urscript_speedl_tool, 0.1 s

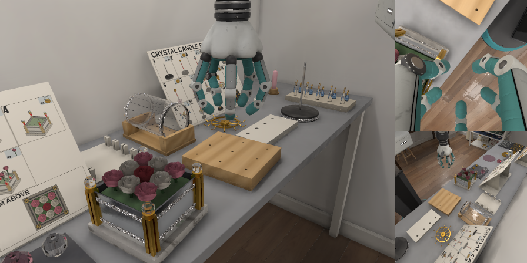R 55 185 528, -1 100 0, 50 0 -86, 60, tips 0 -38 147, 36 -12 146, 22 31 146, -22 31 147, -36 -12 147. Base. Camera 431, -1 41 91, 100 3 0

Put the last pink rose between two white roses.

speedl(in_tool([0.151, 0.051, -0.087, 0.00, 0.00, 0.00]), a=5)
rq_move(157)
set_thumb([0.000, 0.000, 0.000])
set_index([0.000, 0.000, 0.000])
set_middle([0.000, 0.000, 0.000])
set_ring([0.000, 0.000, 0.000])
set_little([0.000, 0.000, 0.000])
set_base([0.000, 0.000, 0.00])
